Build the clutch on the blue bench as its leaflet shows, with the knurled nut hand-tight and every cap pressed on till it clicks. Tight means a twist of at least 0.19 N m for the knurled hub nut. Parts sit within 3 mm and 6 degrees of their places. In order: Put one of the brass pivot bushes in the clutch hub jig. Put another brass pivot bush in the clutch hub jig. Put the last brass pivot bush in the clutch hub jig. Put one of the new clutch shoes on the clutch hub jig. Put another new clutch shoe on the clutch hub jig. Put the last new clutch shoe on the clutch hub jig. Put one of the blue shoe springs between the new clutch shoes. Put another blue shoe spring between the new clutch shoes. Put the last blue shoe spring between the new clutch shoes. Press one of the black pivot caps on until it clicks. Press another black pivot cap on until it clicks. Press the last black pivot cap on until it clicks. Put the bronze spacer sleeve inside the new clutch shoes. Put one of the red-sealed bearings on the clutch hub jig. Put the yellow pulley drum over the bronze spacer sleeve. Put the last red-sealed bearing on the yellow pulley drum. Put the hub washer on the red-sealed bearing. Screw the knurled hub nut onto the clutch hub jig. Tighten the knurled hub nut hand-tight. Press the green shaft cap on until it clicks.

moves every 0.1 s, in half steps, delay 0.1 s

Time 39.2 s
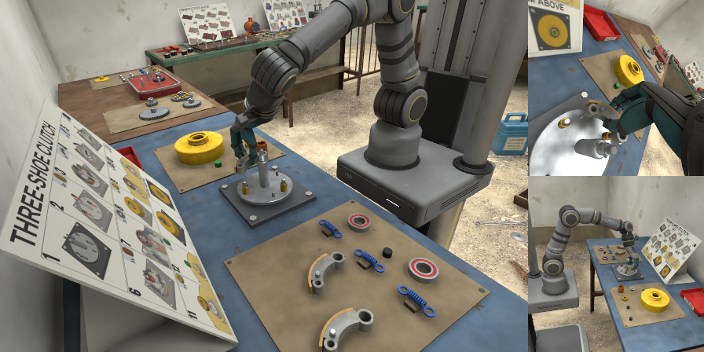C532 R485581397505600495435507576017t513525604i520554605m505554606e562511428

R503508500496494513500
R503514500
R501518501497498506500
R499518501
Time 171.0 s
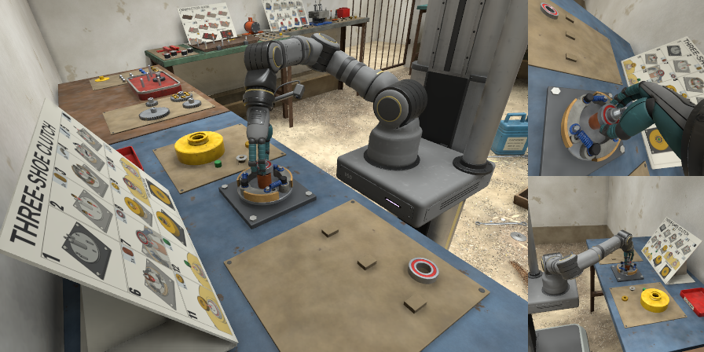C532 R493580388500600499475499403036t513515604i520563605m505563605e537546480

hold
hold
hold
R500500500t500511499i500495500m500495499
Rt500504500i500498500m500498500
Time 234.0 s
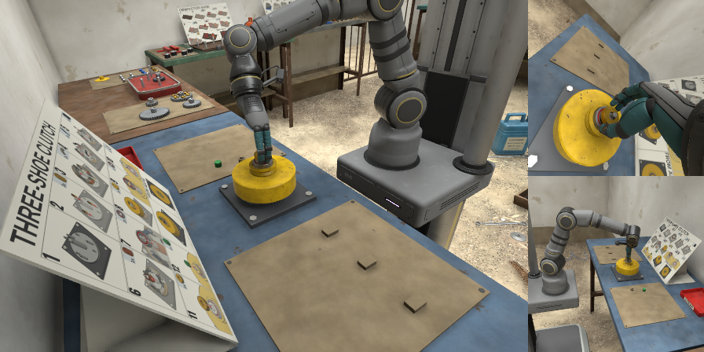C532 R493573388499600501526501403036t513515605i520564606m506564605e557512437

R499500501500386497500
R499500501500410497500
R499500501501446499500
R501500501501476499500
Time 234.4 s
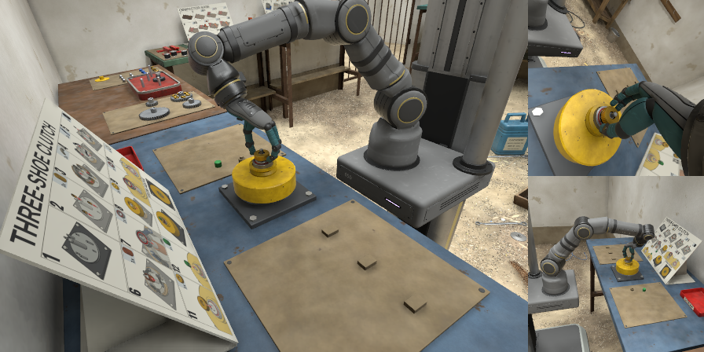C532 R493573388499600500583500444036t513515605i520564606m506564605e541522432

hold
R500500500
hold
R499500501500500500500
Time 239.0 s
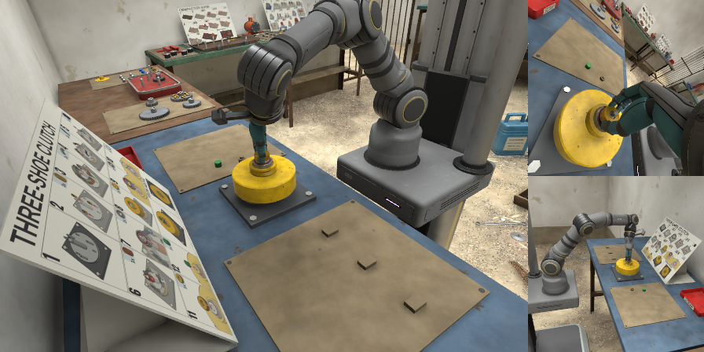C532 R493573388500600500492500600025t513520605i520557605m505558605e546521424

R499500501500456500500t500499500
R499498501500424500500t500499500i501502500m500502500e545464537
R499498501500394500500t500498500i500502500m500503500
R500498500500374500500t500495500i500505500m500505500
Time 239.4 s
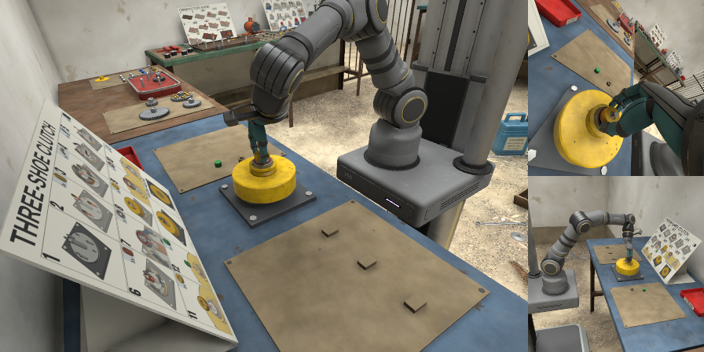C532 R493573388500600500468500595029t514518605i520559605m505559605e550517427

R500498500500368500500t499496500m500503500
R501500499500366500500t499498500
R501500499500368500500t499500500
R500498500500376500500t500501500
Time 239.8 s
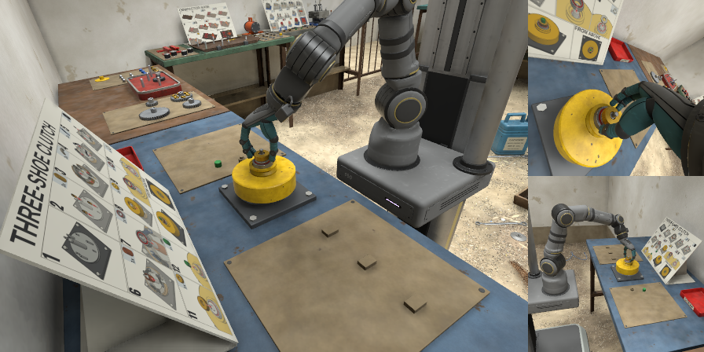C532 R493574388501600500410501544037t513514605i520564605m505563605e569509435

R499496501499386501500
R496494502497394503500
R496494502497398503500
R496496502496398502500
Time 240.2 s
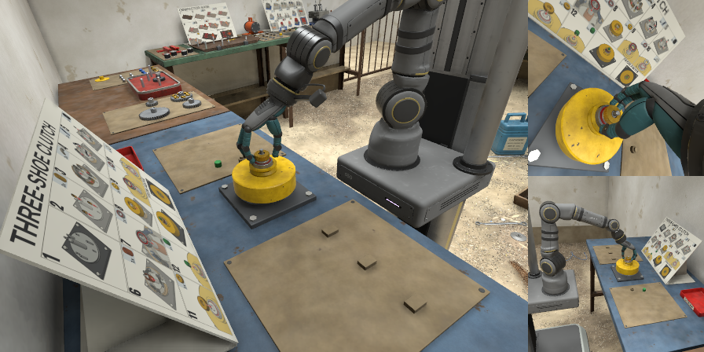C532 R494574388501600501404502472036t513515605i520564605m505563605e583507436

R496498502497390500500
R496498499497382500500
R497498497497374500500
R497496497496368499500
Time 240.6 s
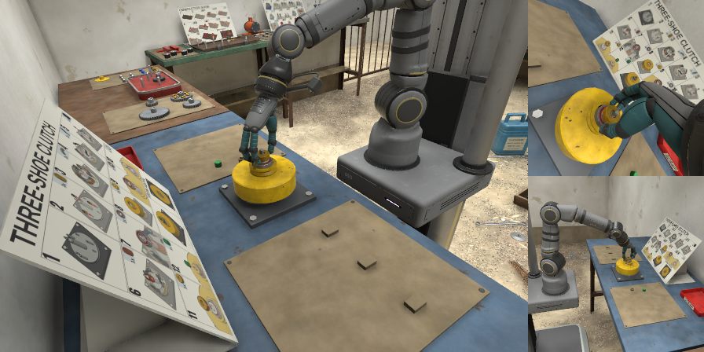C532 R494574388500600502441502419036t513515605i520564605m505563605e577507438

R499498499497366497500
R499498501497364497500
R500500500499364499500
R499500501499366499500
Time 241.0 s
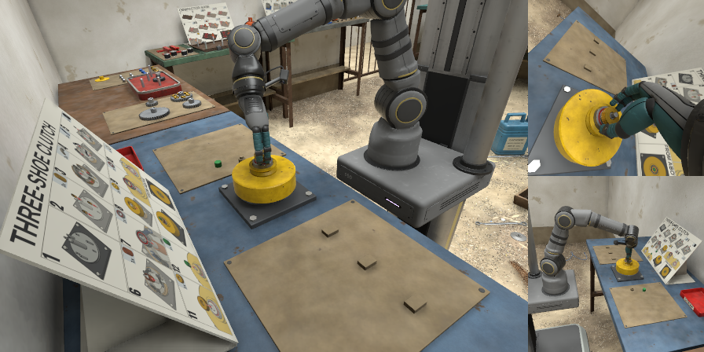C532 R493573388499600501518501402036t513515605i520564605m505563605e558512437

R499500501500380497500
R499500501500400497500
R499500501500432497500
R500500500501466499500
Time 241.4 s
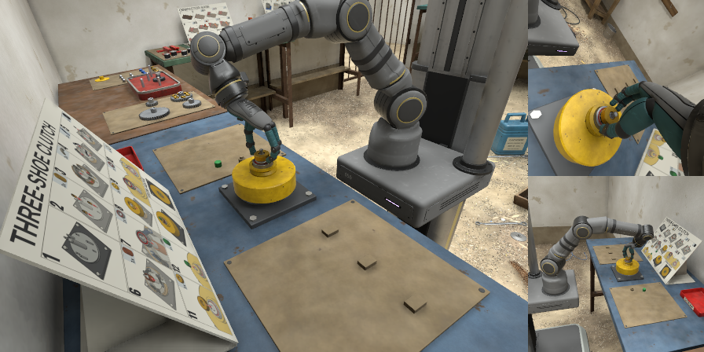C532 R493573388499600500581500441036t513515605i520564605m505563605e541522433

hold
hold
hold
hold
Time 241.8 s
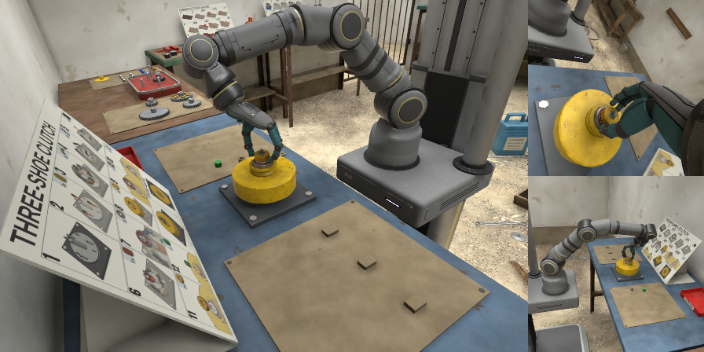C532 R493573388500600500589500454036t513515605i520564605m505563605e539524432

Rt500505500i500496500m500496500
Rt500506500i500495500m500495500
Rt500506500i500495500m500495500
Rt500501500i500494500m500495500
Ri500494500m500499500
Rt500504499i499499500
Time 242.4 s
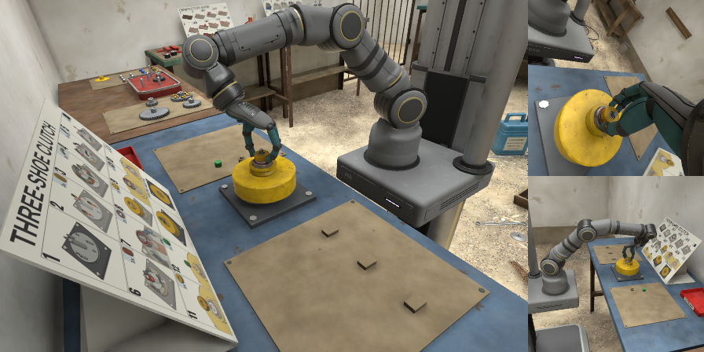C532 R493573388500600500589500454028t513517605i521558606m505558606e539524432

R499500501t500511498i499498499m500497499
Rt501516496i499496498m500494498
R499500501500508500500i499494499
R500500500500532500500i499494499
R501498501500562500500m500493498
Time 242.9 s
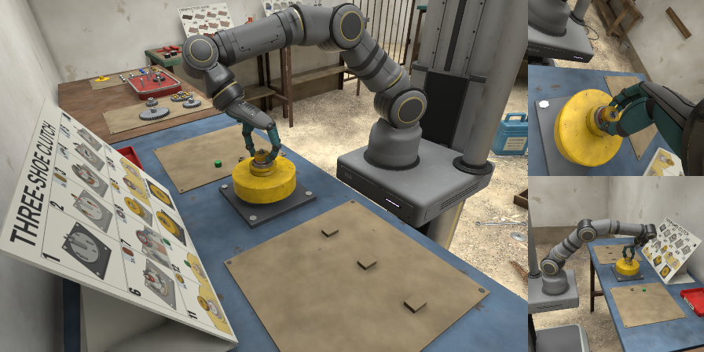C532 R493573388500600500588500453026t513520605i520558605m505558605e539524432

R501498499500594500500i499493498
R501498499500616500500
R500498500499628501500t502516496i499493498m500493497
R500498500499630501500t502518495m500493497
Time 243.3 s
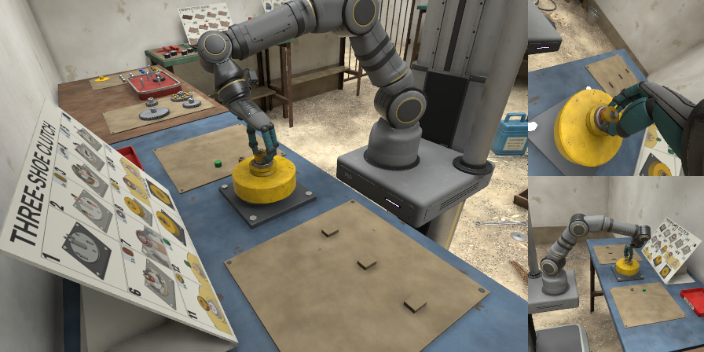C532 R493573388500600501554500416025t512519605i520557605m505557605e548517436

R500498500499630501500t503519495i499493498m500492497
R499498501500632500500
R499498501500632500500
R499498501500628500500
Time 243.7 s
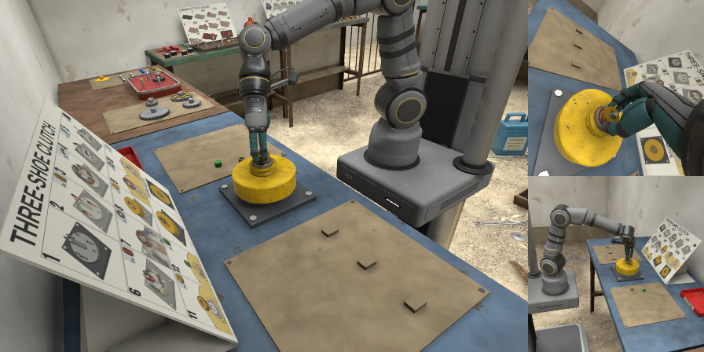C532 R493574388500600501466501406025t512520604i521557605m505558605e573508438

R500498500499616501500
R499500499500606503500
R499500499501600501500
R499500499501598501500
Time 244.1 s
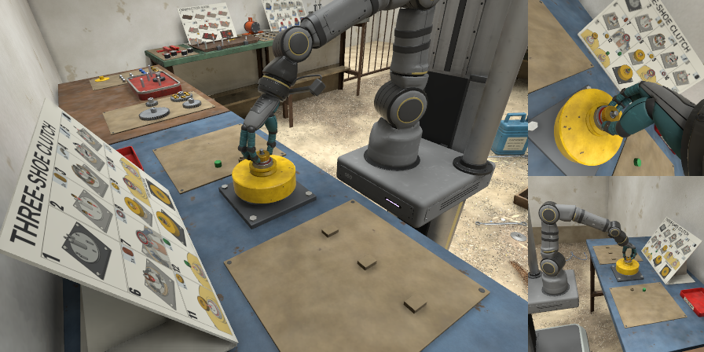C532 R493574388501600500417501444025t513521604i521558605m505558605e581507438

R499500499501600501500
R499500499501610501500
R497500500501622501500
R496498502503630503500t504516496i498490498e380518490
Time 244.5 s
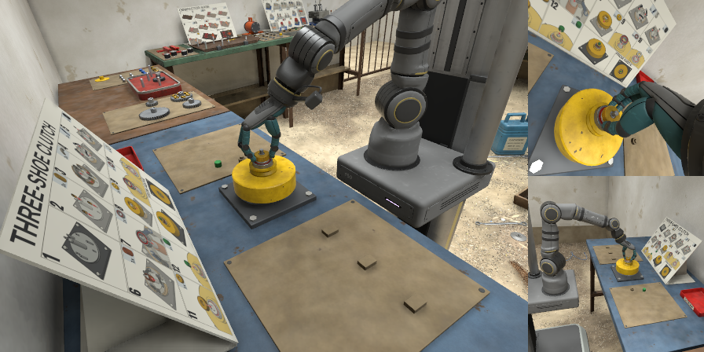C532 R493574388501600499400501504025t512521604i521558605m505559605e580507436

R496498502503632503500
R496498502501634501500
R499500501503632500500
R499500501503616500500
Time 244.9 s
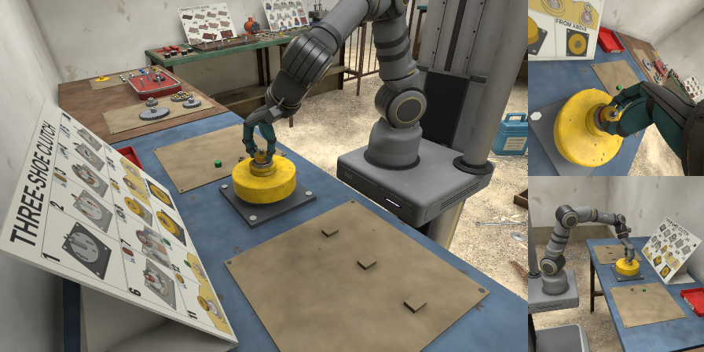C532 R493573388500600498433501574025t513520605i520557605m505558605e559512433

R499500501504596498500
R499500501503562500500
hold
hold
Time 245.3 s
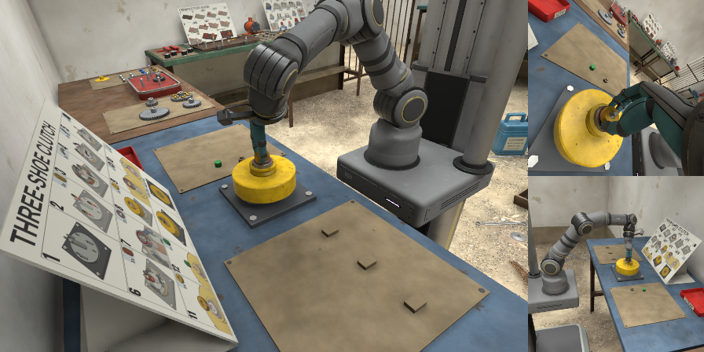C532 R493574388499600500490500600025t513520605i520557605m505557605e546521424

hold
hold
R499498501501498499500t501510498i499495499m500495499
R499498501500494500500t500501500i500499500m500499500
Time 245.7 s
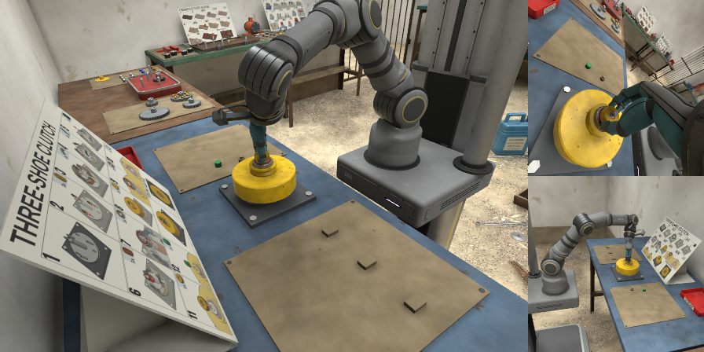C532 R493574388500600500492500600025t513520605i520557606m505558605e545521424

R499500501500478500500t500499500i500501500m500501500e506492514
R499500501500456500500t500499500i500502500m500502500
R497500500500422500500t500499500i500502500m500502500
R499498499500394500500t500498500i500503500m500503500
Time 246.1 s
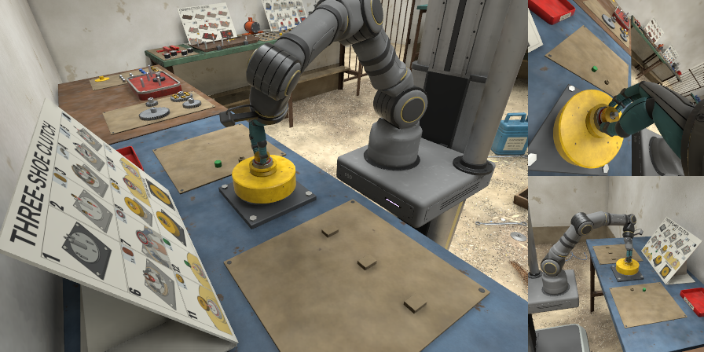C532 R493574388500600500475500597029t514517605i520559606m505559606e547519426

R500498500500374500500t500496500i500505500m500504500
R501498501500368500500t499497500i500504500
R503500500500368500500t499499500
R503500500500370500500
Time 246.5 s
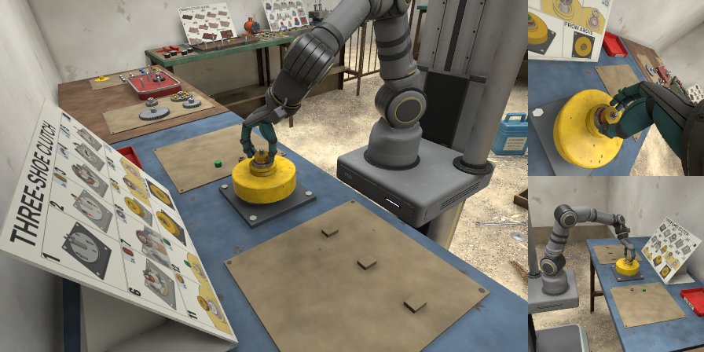C532 R493574388500600500415500553036t513514605i520564606m505563606e563510434

R500498500500378500500
R497496500499388501500
R494494500496394502500i500499500
R494496500496398502500
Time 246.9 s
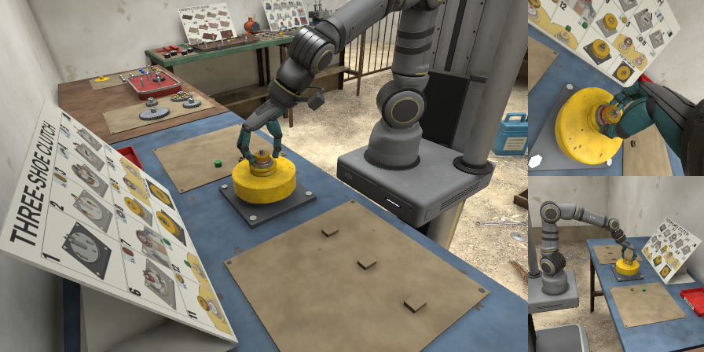C532 R494574388501600501402501481036t513515605i520564606m505564606e582507435

R494496500496398502500
R497496500497392500500
R499496499497382500500
R500498497497374500500
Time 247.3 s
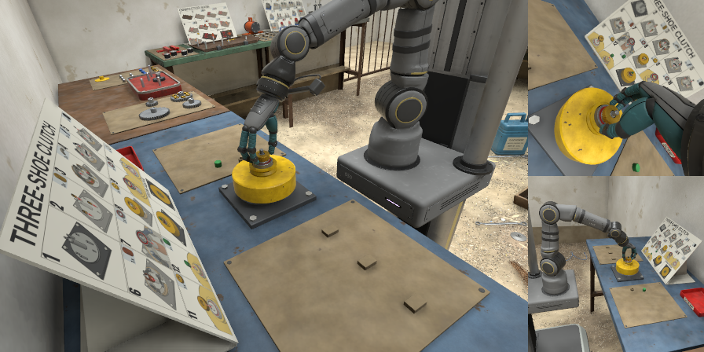C532 R494574388500600501433501426036t513515605i520563606m505564606e580507438

R497498497497370500500
R499498499497386497500
R497498500497410497500
R500500500499444499500
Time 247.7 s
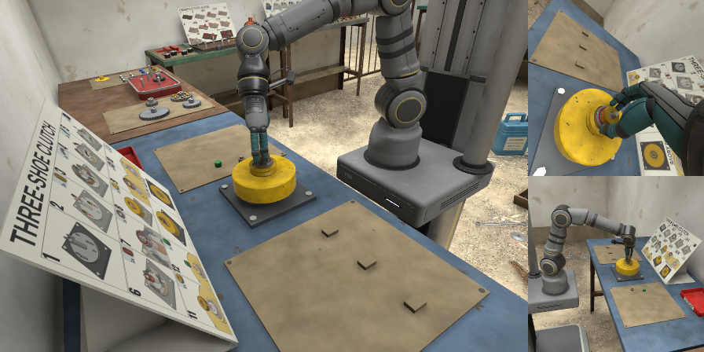C532 R493573388500600501506501400036t513515605i520563606m505564606e561510438

R500500500
hold
hold
hold
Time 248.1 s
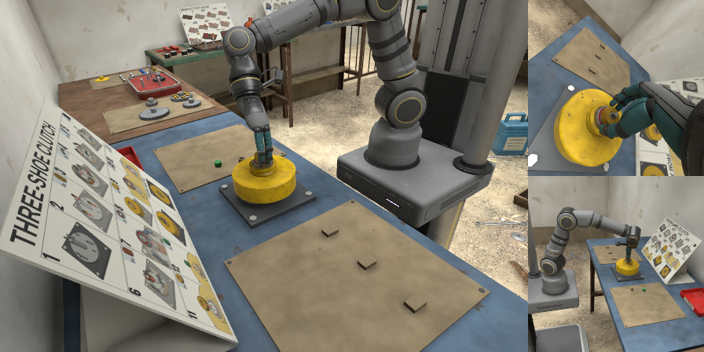C532 R493573388499600500518500402036t513515605i520563606m505564606e559511438

hold
Rt500505500i500494500m500495500
Rt500506500i500493500m500494500
Rt500506500i499493500m500494500
Rt500501500i499493500m500494500
Rt500504499i499497499m500498499
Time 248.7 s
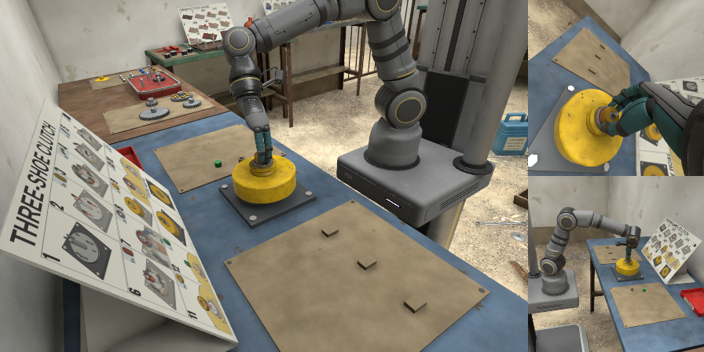C532 R493573388500600500517500402027t513518605i520558606m505559606e558511438

Rt501514497i499493498m500495498
R499500501500506500500t502523493i499490496m500492496
R499500501500526500500t502526492i498488496m500489496
R497498500500552500500i498488496
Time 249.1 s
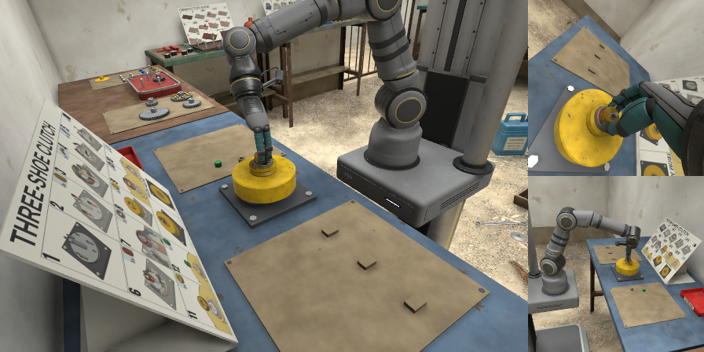C532 R494574388500600500515500401025t513520605i521556605m506558605e559511438

R499498499500578500500i498487496m499488496
R497498500500596500500
R497500500500604500500
R497500500499604501500
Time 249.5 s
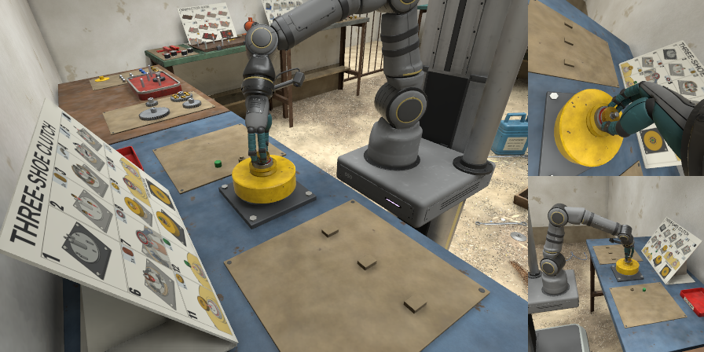C532 R493574388500600501467501405024t512520605i521556605m505558605e569508438

R497498500499594501500
R497498500499584501500
R496498502499574501500
R496498502499566501500t507524492
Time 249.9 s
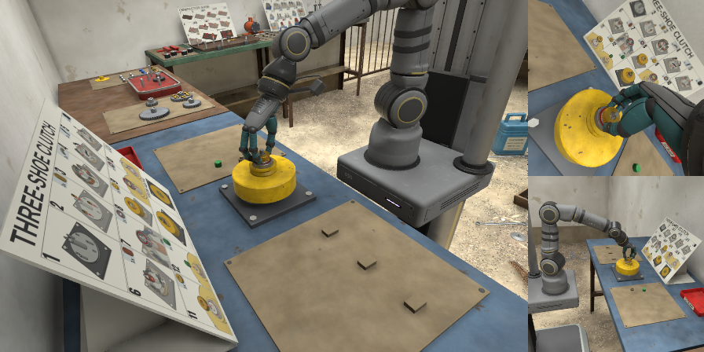C532 R493574387500600500419500442023t508521604i521555605m505558605e581507438

R497498503500560500500
R497498503499556499500t510524492
R497500503499552499500
R497500503500548500500t513524492m499487495
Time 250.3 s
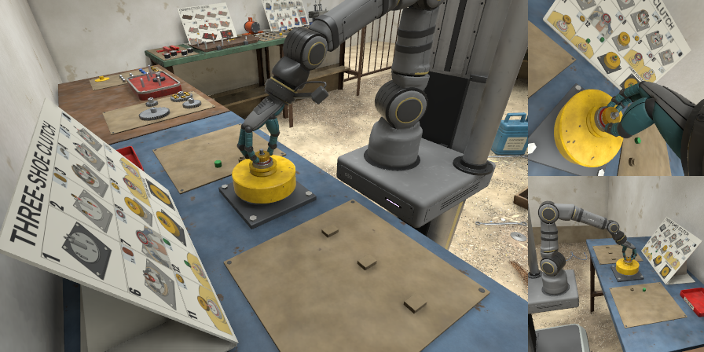C532 R493574387500600500405500469023t506521604i522555605m506558606e583507437

R499498501500546500500
R497498503500544500500
R497498503500540500500t516524492i496488496
R499498499500534500500
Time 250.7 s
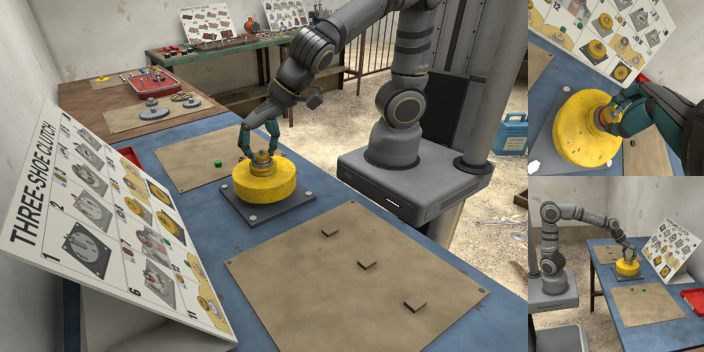C532 R493574388500600500400500496022t506521604i522556605m505556605e581507436

R499498499500522500500
Rt517525491i496486495m500492496
R500498494
hold
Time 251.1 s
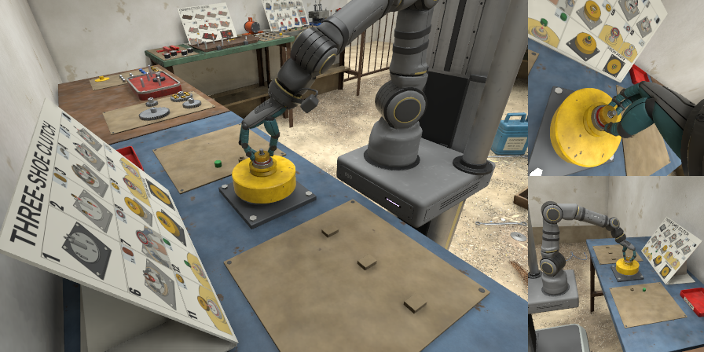C532 R493574389500600500400500508021t507521604i521556605m505554604e579507436

hold
R500498492499498499500t512516496i498490498m500496499
R500498492499496499500t503504500i500498500m500499500
Rt500499500i500501500m500501500
R501500493500492500500t500499500i500501500m500501500
R503502494500472500500t501499500i500502500m500502500
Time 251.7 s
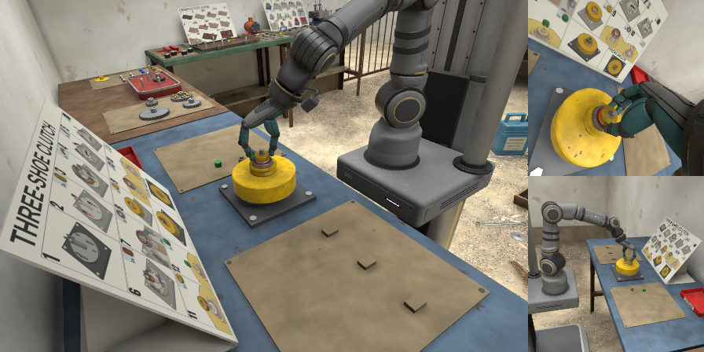C532 R493573388500600500400500506024t506520604i521558606m505555605e580507436

R501502496499452499500t502498500i500502500m500502500
R500500497499442499500t503494500i500506500m500506500
R499498499500444500500t505495500m501506500
R497498500499462501500t505498500i500503499m501506500
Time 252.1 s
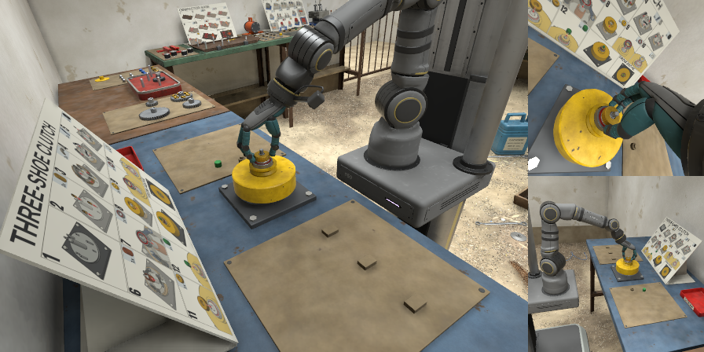C532 R493574388500600500401500483031t507517604i521561606m504559605e582507436

Rm501502500
hold
Rt501501500
hold
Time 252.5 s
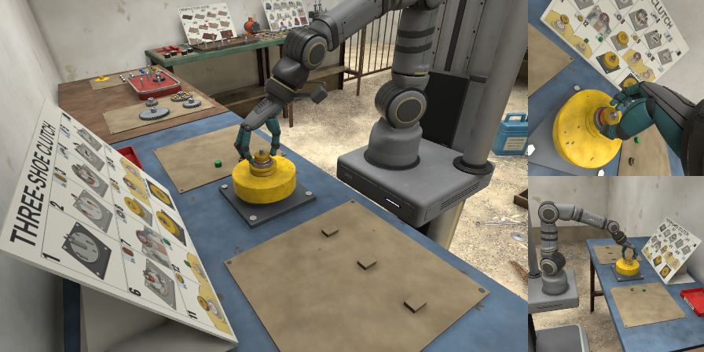C532 R493574387500600500406499467036t512515604i521564605m506564605e583507437

Rt501503500i499498500m500498500
Rt501505500i499496500m500496500
R500500500501500499500m500496500
Rt500499500i500496500m500496500
Ri500496500m500496500
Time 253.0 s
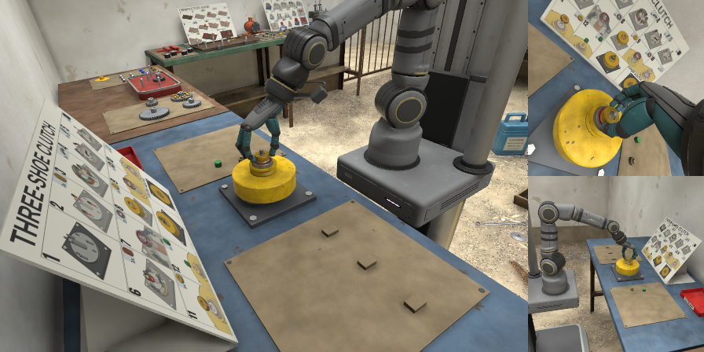C532 R493574388500600500406500467029t513518604i520560605m506560605e583507437

R499500501m500496500
Ri500499500m500501500
Rt501511498i500497499m500496498
Rt502521495i499492498m499491497
Rt502524493i499489497m499489496
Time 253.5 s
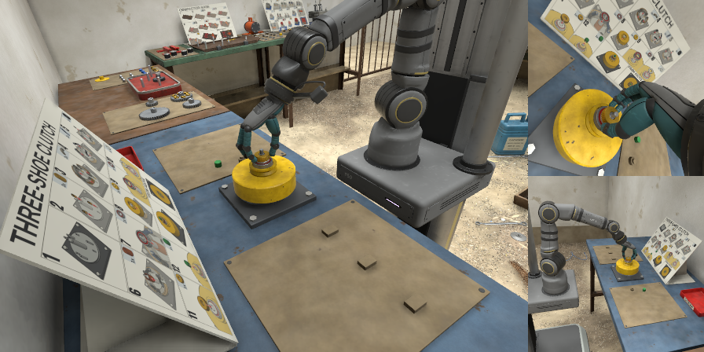C532 R493574388500600500406500467025t513520604i520558605m505558605e583507437

hold
Rt502523493i498488497m500488496
Rm500487496
R499500501500502500500t502524493i498488497
R499500501500504500500t502525491
R499500501500516500500i498487496m499487495
R499500501500528500500t502526491
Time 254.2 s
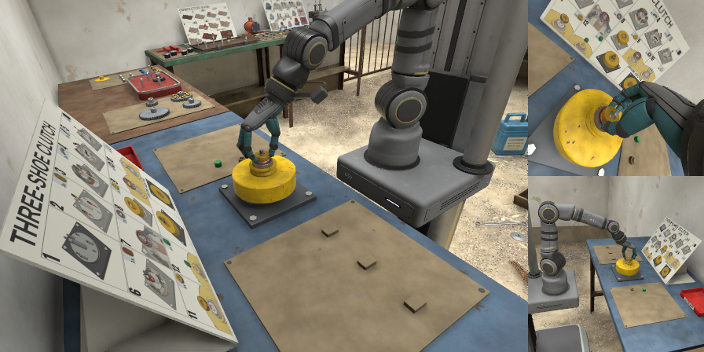C532 R493574388500600500405500468024t513520604i520557605m505558605e583507437

R499500501500534500500
R497500503500536500500
R497500503500534500500
R497500503500534500500
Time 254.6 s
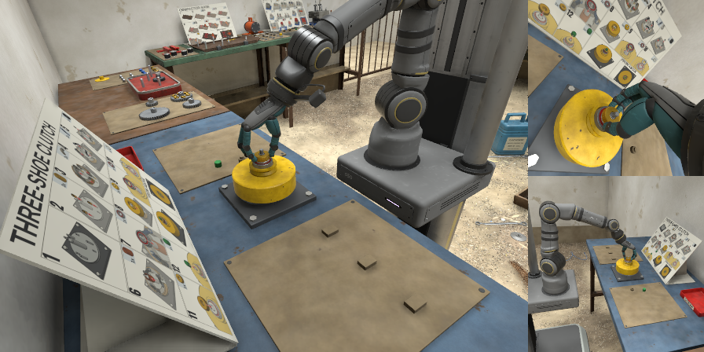C532 R493574387500600500401500485024t510521604i520557605m504558605e582507436

R497500503500530500500t507526491m500486494
R497500503500528500500
Rt510526491
R499500504500510500500
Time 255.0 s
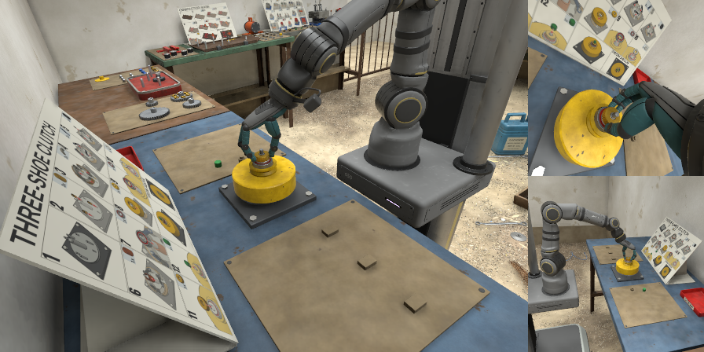C532 R493574387500600500400500503023t507521604i520556605m505558605e580507436

hold
Rt513526491
hold
Rt510520494i498491497m500489496
Rt503507499i499497499m500496499
Rt499500500i500501500m500501500
Rt499499500i500501500
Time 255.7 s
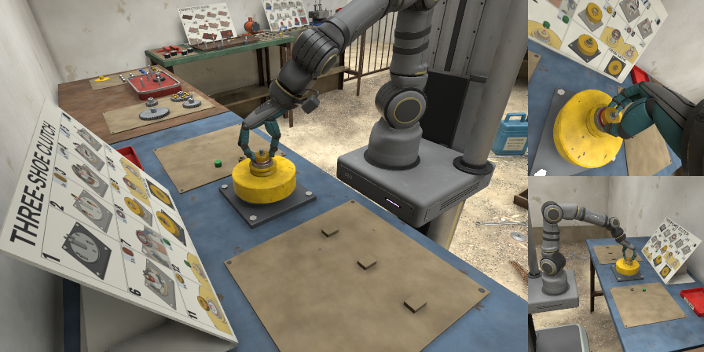C532 R493574388500600500400500507025t507519604i521557605m505558605e579507436

Rt500499500i500501500m500502500
R500496500t500498500i500502500m500502500
R499488501t501494500i500505500m500505500
R494470506t504495500i499506500m500504500
R486458514500502500500t505498500i499504500
